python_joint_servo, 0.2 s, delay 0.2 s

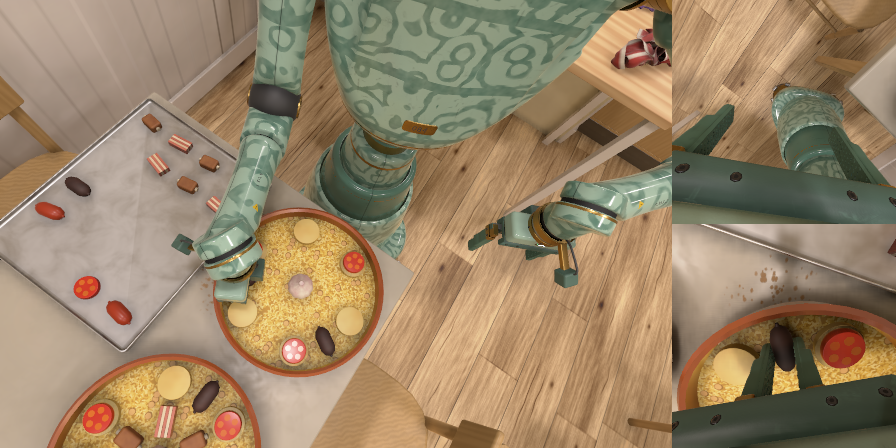R joints 15 2 3 93 135 130 38, 418 -269 811, 0 0 -100, -100 -4 0, 23. L joints 32 52 -59 128 87 -114 103, 301 217 890, 0 -1 -100, 0 -100 1, 110. Torso joints 401. Base. Camera 554 -181 1518, -36 10 -93, -12 98 15
right.servo_j([0.253, 0.040, 0.046, 1.628, 2.354, 2.273, 0.664])
right.gripper.move(0.023)
left.servo_j([0.566, 0.902, -1.038, 2.240, 1.525, -1.991, 1.794])
left.gripper.move(0.110)
torso.move(0.401)
base.move(0.000, 0.000, 0.000)

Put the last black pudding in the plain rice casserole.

right.servo_j([0.258, 0.055, 0.032, 1.650, 2.342, 2.318, 0.650])
right.gripper.move(0.033)
